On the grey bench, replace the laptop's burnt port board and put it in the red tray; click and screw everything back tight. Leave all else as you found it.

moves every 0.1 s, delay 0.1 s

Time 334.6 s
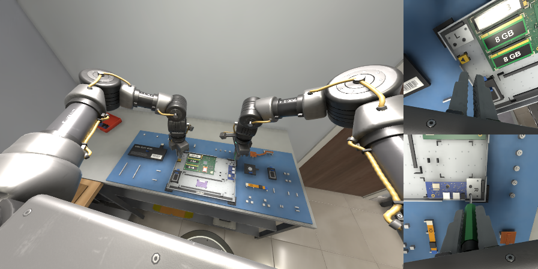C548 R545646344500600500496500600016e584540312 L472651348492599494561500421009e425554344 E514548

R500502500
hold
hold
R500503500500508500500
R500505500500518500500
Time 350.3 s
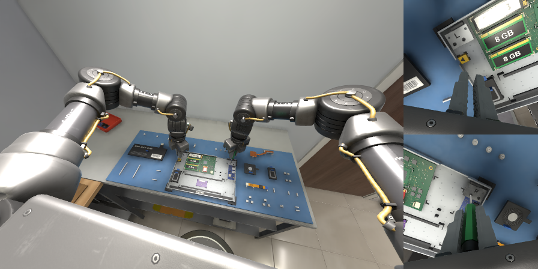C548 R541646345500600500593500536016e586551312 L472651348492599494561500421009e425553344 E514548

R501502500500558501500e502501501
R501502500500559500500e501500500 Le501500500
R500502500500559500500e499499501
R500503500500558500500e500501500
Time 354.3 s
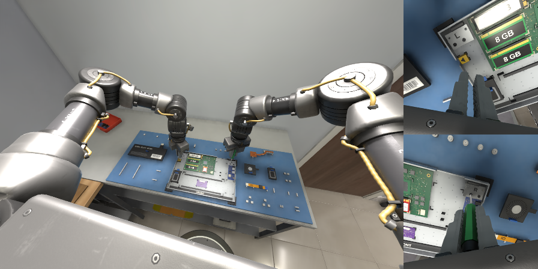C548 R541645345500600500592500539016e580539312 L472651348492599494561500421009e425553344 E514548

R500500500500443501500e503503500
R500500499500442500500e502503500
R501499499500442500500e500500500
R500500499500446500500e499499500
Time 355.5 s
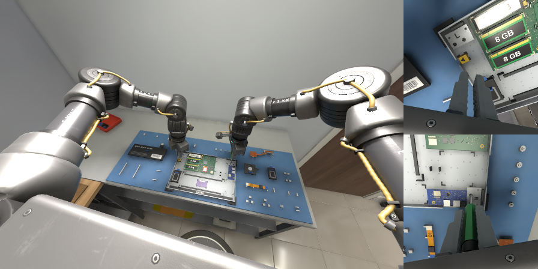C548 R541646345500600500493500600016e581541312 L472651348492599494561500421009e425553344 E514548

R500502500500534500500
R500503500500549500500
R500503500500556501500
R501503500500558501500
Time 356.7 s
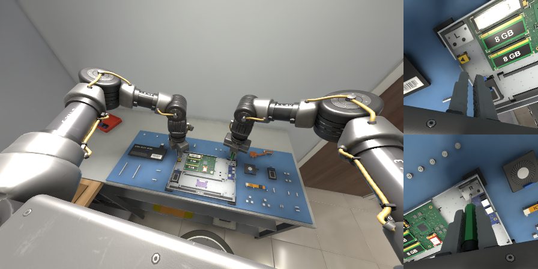C548 R541646345499600500584500447016e586553312 L472651348492599494561500421009e425553344 E514548

R500503500500558500500e500503501
R501503500500559500500e500502501
R501503500500559500500e500502500
R501503500500559500500e500501500
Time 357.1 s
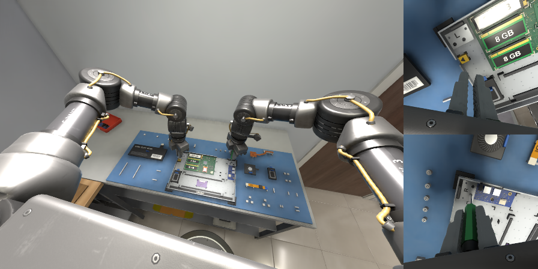C548 R541647345500600500517500402016e586553312 L472651348492599494561500421009e425553344 E514548

R501503500500559500500e500500501
R500502500500558500500
R500502500500558500500e500502500
R501502500500558500500e499499501
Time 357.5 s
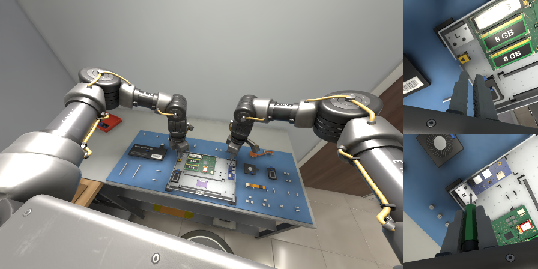C548 R541646345500600500439500421016e586553312 L472651348492599494561500421009e425553344 E514548

R501503500500558500500e499499501
R500503500500555500500
R500503500500535500500
hold
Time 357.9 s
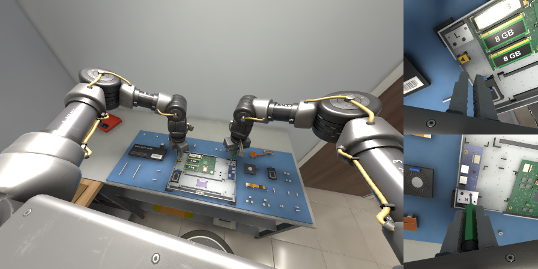C548 R541646345501600500401501487016e586554312 L472651348492599494561500421009e426553344 E514548

R501503500500503501500
hold
hold
R500499500500493500500
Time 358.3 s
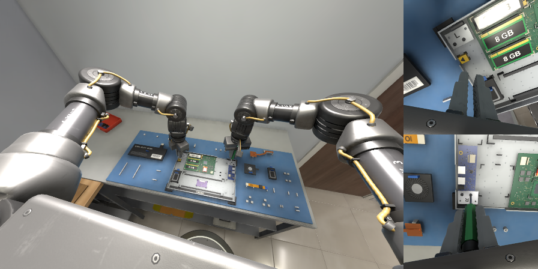C548 R541646345500600500400500492016e587555312 L472651348492599494561500421009e425553344 E514548

R500496500500482500500
R500496500500466500500e497485501
R500498499500452499500
R500498500500444499500
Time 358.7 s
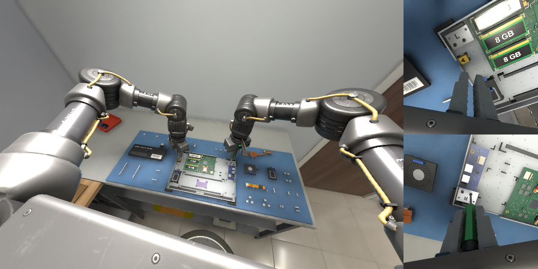C548 R541646344500600500409500458016e586552312 L472651348492599494561500421009e425553343 E514548

R500499500500443500500
R500500500500443501500e495485500
R501500500500443500500
R500499500500442500500
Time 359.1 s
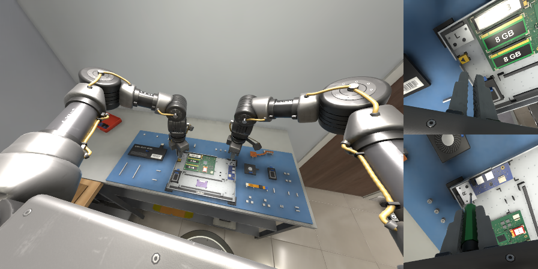C548 R541645344500600500469500405016e584546312 L472651348492599494561500421009e425553344 E514548

R500499500500442500500
R500500500500443500500
R500500500500443500500e495493500
R500500500500443500500e499498500
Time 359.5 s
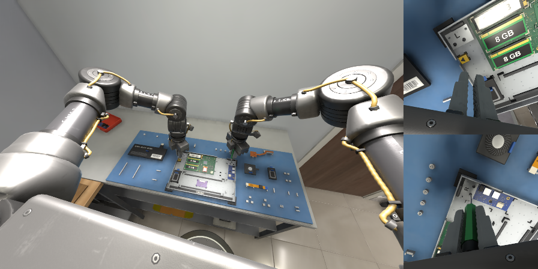C548 R541645345500600500550500413016e581540312 L472651348492599494561500421009e425553344 E514548

R500499500500443500500e499499500
R500500500500443500500e499499500
R499500500500443500500e500499500
R499500500500443500500e501500500
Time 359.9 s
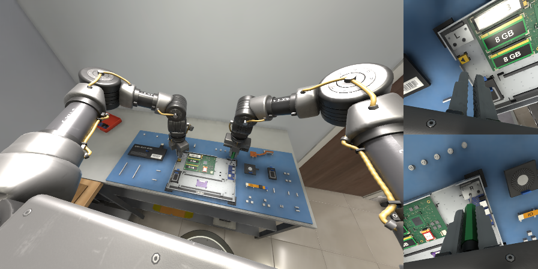C548 R541645345500600500598500478016e580540312 L472651348492599494561500421009e425553344 E514548

R500500500500442500500e500500500
R500500500500442501500e500501500
R500499500500442501500e499499500
R500499499500443500500e500500500
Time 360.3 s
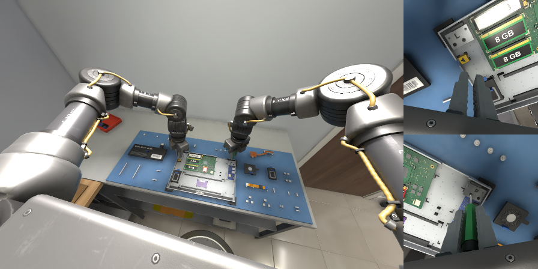C548 R541645345500600500575500566016e580539312 L472651348492599494561500421009e425553344 E514548

R500499499500443500500e501501500
R500500499500443500500e500500500
R500500500500446500500e501501500
R500501500500465500500
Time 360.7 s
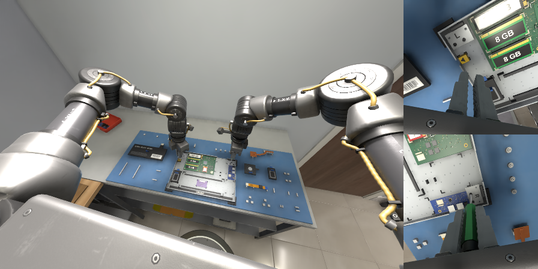C548 R541645345500600500513500599016e580539312 L472651348492599494561500421009e425553344 E514548

R500503500
R500503500
R500503500500500500500
hold
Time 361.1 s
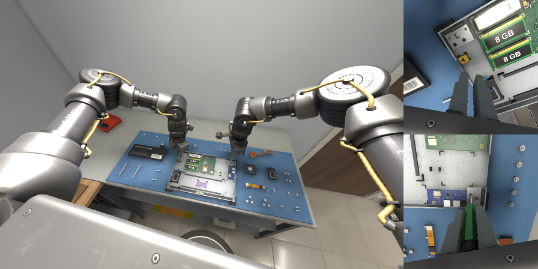C548 R541646345500600500493500600016e580540312 L472651348492599494561500421009e425553344 E514548

hold
R500502500500508500500
R500502500500518500500
R500502500500534500500
R500502500500548500500
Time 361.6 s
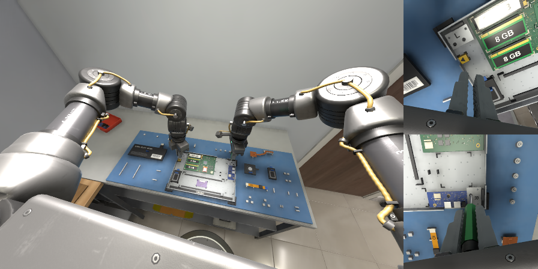C548 R541647345500600500504500600016e580542313 L472651348492599494561500421009e425553344 E514548

R501502500500556501500
R501502500501558501500
R500502500501558500500
R500502500500559500500
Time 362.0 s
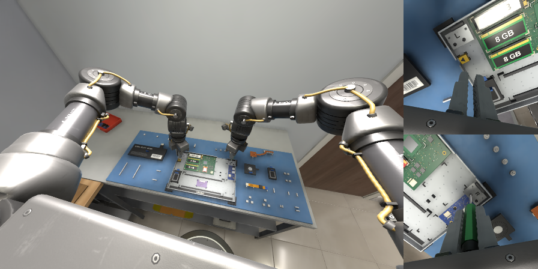C548 R541647345500600500571500571016e584547312 L472651348492599494561500421009e425553344 E514548

R500502500500559500500
R501503500500559501500e505509500
R501502500500558501500
R501502500500559500500e501504500
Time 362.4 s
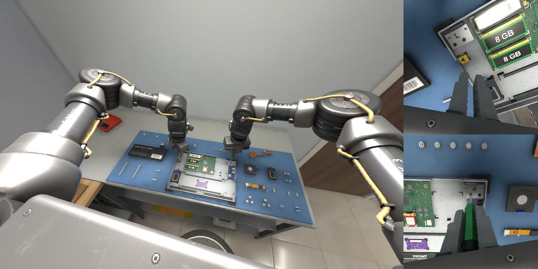C548 R541647345500600500599500486016e586554312 L472651348492599494561500421009e426553344 E514548

R500502500500559500500e500503501
R500502500500559500500e499498501
R500502500500558500500e499499501
R501503500500558500500e500501500
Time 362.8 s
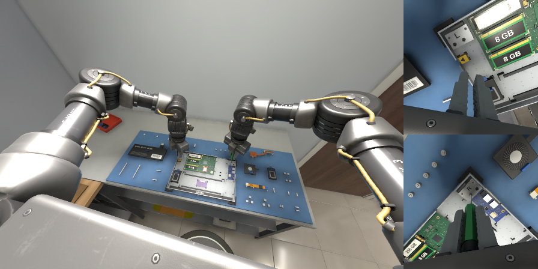C548 R541647345500600500564500423016e586553312 L472651348492599494561500421009e425553344 E514548

R501503500500558500500e501504500
R501502500500559500500e501503500
R501502500500559500500e500500501
R501502500500558500500e500500500
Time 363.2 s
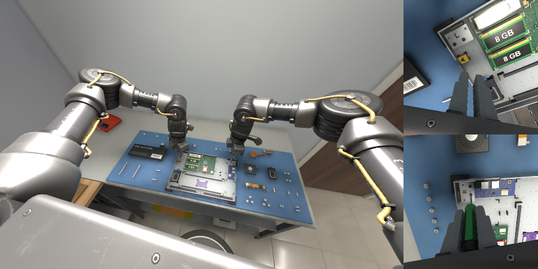C548 R541646345500600500486500401016e586553312 L472651348492599494561500421009e425553344 E514548

R500502500500558500500e499501501
R500503500500558500500e500503500
R500503500500559500500e499500500
R500502500500554500500
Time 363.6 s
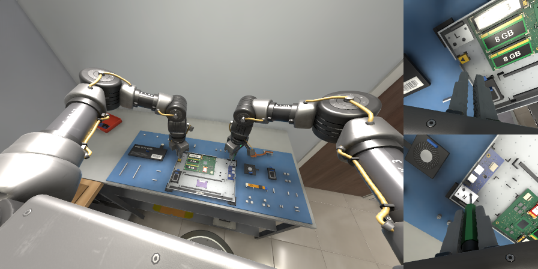C548 R541647345500600500417500444016e586553312 L472651348492599494561500421009e425553344 E514548

R501502500500535500500
R501502500500514501500
hold
hold
